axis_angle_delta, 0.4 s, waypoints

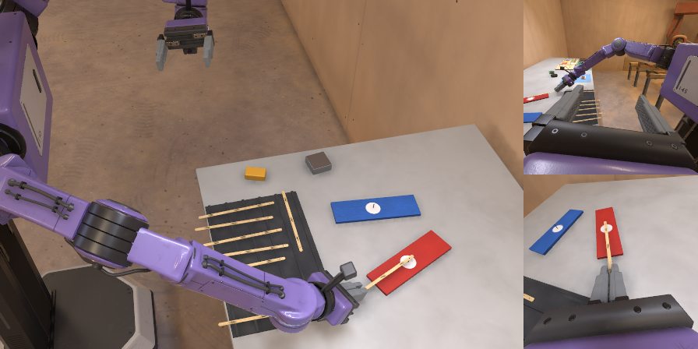R 716 -436 31, 75 34 -57, 42 -91 1, 6. L 445 57 280, -21 -98 -7, -97 21 -11, 94. Base. Camera 401 -996 1024, 14 67 -73, 98 -20 0

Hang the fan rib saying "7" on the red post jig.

right position: 0.0 0.0 -0.8; rotation: -0.52 0.84 0.12 1.2; gripper: 0.0
base: 0.0 0.0 0.0
